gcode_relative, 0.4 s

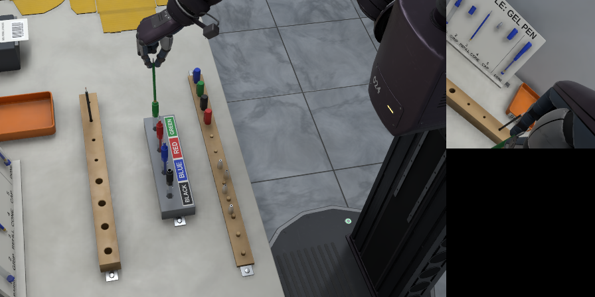R 510 -218 239, 5 0 -100, 100 -5 5, 0, tips 13 33 105, 14 47 106, 6 37 58, -9 34 52, -18 34 48. Base. Camera 670 664 1146, -21 -57 -80, -96 27 6

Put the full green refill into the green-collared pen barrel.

G91 G1 X0.3 Y-0.6 Z-48.0
